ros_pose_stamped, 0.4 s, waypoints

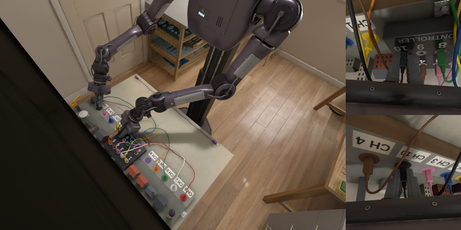R 586 -301 867, 52 33 -79, -53 85 0, 11. L 603 -53 888, 58 -18 -79, 29 96 0, 11. Base. Camera 738 342 1661, -45 -32 -84, -70 71 10
right_pose: {position: {x: 0.5857, y: -0.3014, z: 0.8672}, orientation: {x: -0.260, y: 0.909, z: 0.091, w: 0.314}}
right_gripper: {position: 0.0108}
left_pose: {position: {x: 0.6033, y: -0.0525, z: 0.8880}, orientation: {x: 0.138, y: 0.937, z: -0.047, w: 0.319}}
left_gripper: {position: 0.0108}
base: {forward: 0.0000, left: 0.0000, turn_left: 0.000}

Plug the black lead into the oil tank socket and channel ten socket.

right_pose: {position: {x: 0.5779, y: -0.3044, z: 0.8418}, orientation: {x: -0.262, y: 0.917, z: 0.086, w: 0.289}}
right_gripper: {position: 0.0000}
left_pose: {position: {x: 0.5937, y: -0.0481, z: 0.8631}, orientation: {x: 0.140, y: 0.945, z: -0.042, w: 0.293}}
left_gripper: {position: 0.0000}
base: {forward: -0.0001, left: -0.0002, turn_left: 0.000}
